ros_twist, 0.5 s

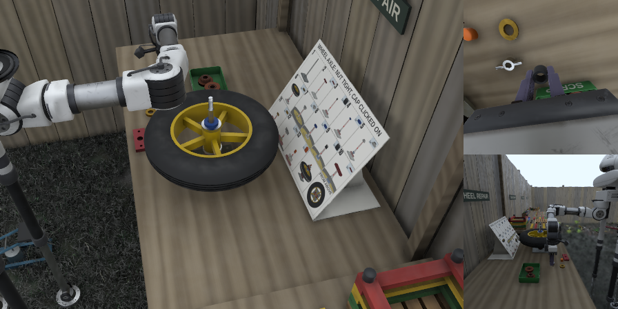R 632 336 860, 1 1 -100, -5 100 1, 25. Base. Camera 578 -919 1823, 14 69 -71, 98 -19 1

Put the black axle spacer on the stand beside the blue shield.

twist: {linear: {x: 0.045, y: -0.171, z: 0.164}, angular: {x: 0.00, y: 0.00, z: 0.00}}
gripper: {position: 0.000}
cmd_vel: {linear: {x: 0.000, y: 0.000}, angular: {z: 0.000}}
